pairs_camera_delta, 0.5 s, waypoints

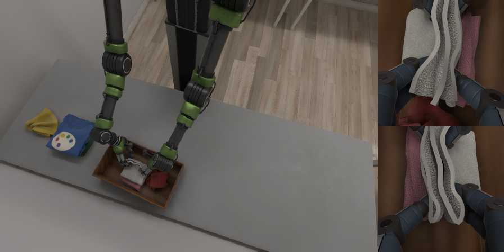R -328 201 980, 29 86 42, -31 50 -81, 7, tips 0 -10 147, 12 13 148, -12 16 147. L -248 233 968, -69 47 56, 31 -50 81, 8, tips 0 10 148, 12 -14 148, -12 -16 147. Base. Camera 1835, 1 -34 -94

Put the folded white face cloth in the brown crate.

R: position x=-1 y=+6 z=-4 rotation rx=+0.1 ry=+0.1 rz=+0.0 grip=+15 thumb thumb_x=+0 thumb_y=-10 thumb_z=-1 index index_x=+0 index_y=+7 index_z=-2 middle middle_x=+0 middle_y=+4 middle_z=-1 | L: position x=-3 y=+5 z=-4 rotation rx=+0.1 ry=+0.1 rz=-0.1 grip=+15 thumb thumb_x=+0 thumb_y=+12 thumb_z=-3 index index_x=+0 index_y=-6 index_z=-1 middle middle_x=+0 middle_y=-4 middle_z=+0 | base forward=+0 left=+0 turn_left=+0.0
